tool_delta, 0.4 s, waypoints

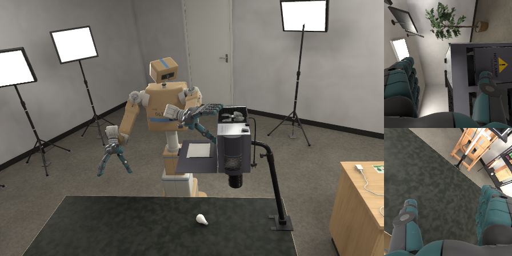R -590 1025 1373, 7 73 -68, -85 -32 -43, 156, tips 0 -96 181, 43 93 184, 14 93 184, -14 93 184, -43 93 184. L 59 662 1223, 87 12 -47, -11 99 5, 156, tips 0 97 180, 43 -94 183, 14 -94 183, -14 -94 183, -43 -94 183. Camera 1524, -4 48 88, 100 9 0

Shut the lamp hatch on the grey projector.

R501499500500500500500 L534523443504510501500t500498500i500500500m500500500r500500500l500500500
